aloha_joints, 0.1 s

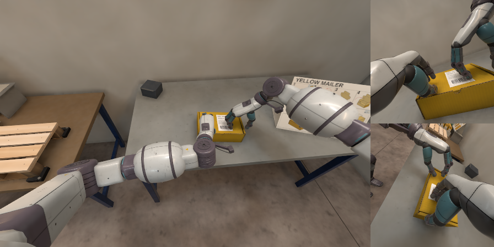R joints 69 51 -60 91 93 -71 -53, 670 -249 902, -5 -11 -99, 10 99 -11, 58, tips 21 18 153, 30 97 155, 6 94 154. L joints 54 24 -76 111 -29 -78 95, 660 -93 907, 60 -18 -78, -80 -17 -57, 20, tips 21 -38 154, 30 -78 155, 6 -78 154. Torso joints 526. Base. Head 3 49. Camera 156 5 1498, 65 4 -76, 6 -100 0
[0.945, 0.422, -1.328, 1.942, -0.508, -1.365, 1.653, 0.17, 0.021, -0.038, 0.154, 0.030, -0.078, 0.155, 0.006, -0.078, 0.154, 1.198, 0.888, -1.056, 1.588, 1.623, -1.247, -0.933, 0.49, 0.021, 0.018, 0.153, 0.030, 0.097, 0.155, 0.006, 0.094, 0.154, 0.526, 0.000, 0.000, 0.000, 0.060, 0.859]

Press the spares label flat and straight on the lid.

[0.958, 0.427, -1.316, 1.971, -0.490, -1.385, 1.628, 0.41, 0.019, -0.014, 0.155, 0.030, -0.086, 0.155, 0.006, -0.086, 0.155, 1.234, 0.903, -1.072, 1.609, 1.638, -1.265, -0.913, 0.58, 0.021, 0.014, 0.154, 0.030, 0.104, 0.155, 0.006, 0.107, 0.155, 0.524, 0.000, 0.000, 0.000, 0.060, 0.859]
